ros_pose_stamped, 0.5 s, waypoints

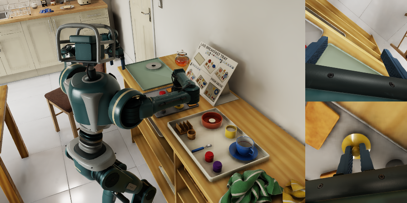R 535 -96 32, 1 1 -100, -94 -35 -1, 16. L 420 332 215, 0 0 -100, -1 100 0, 110. Base. Camera -550 -1000 976, 58 61 -55, 69 -72 -6
right_pose: {position: {x: 0.5350, y: -0.0957, z: 0.0316}, orientation: {x: -0.822, y: 0.569, z: 0.002, w: 0.008}}
right_gripper: {position: 0.0155}
left_pose: {position: {x: 0.4198, y: 0.3320, z: 0.2151}, orientation: {x: 0.006, y: -1.000, z: 0.002, w: 0.000}}
left_gripper: {position: 0.1100}
base: {forward: 0.0000, left: 0.0000, turn_left: 0.000}

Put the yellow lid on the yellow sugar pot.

right_pose: {position: {x: 0.5268, y: -0.1666, z: 0.0871}, orientation: {x: -0.809, y: 0.588, z: 0.000, w: 0.008}}
right_gripper: {position: 0.0107}
left_pose: {position: {x: 0.4196, y: 0.3322, z: 0.2151}, orientation: {x: 0.006, y: -1.000, z: 0.002, w: 0.000}}
